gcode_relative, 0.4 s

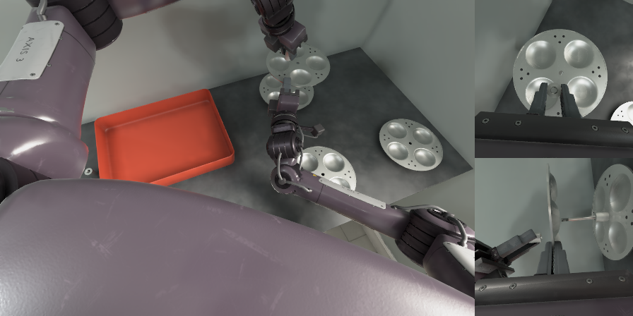R 593 39 913, 98 20 0, 0 0 -100, 2. L 656 58 962, 43 -25 -87, -50 -86 0, 20. Base. Camera 115 21 1367, 41 14 -90, 33 -94 0

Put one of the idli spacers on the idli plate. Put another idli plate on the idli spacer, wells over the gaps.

T1 G91 G1 X6.5 Y9.4 Z-8.8 A0.0 B0.0 C0.0 S0.3
T2 G91 G1 X0.0 Y0.0 Z0.0 A0.0 B0.0 C0.0 S0.2
